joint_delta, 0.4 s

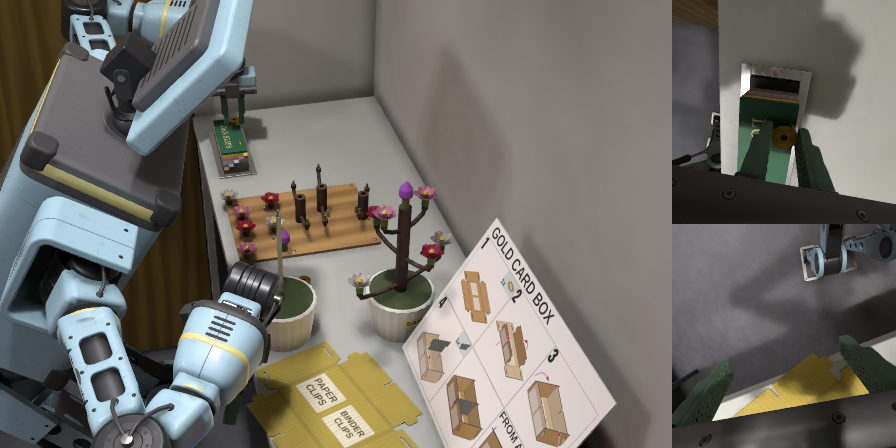R joints 93 74 -56 144 100 -103 70, 289 -296 79, -20 0 -98, 0 100 0, 110. L joints 100 117 -77 120 95 -78 -81, 268 573 67, 0 0 -100, 100 9 0, 24. Torso joints 325. Base. Camera 390 -1347 1183, 5 80 -60, 100 -6 0

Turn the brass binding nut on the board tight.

R496500497500495502499500 L520497484501492493399492 T502 B500500500
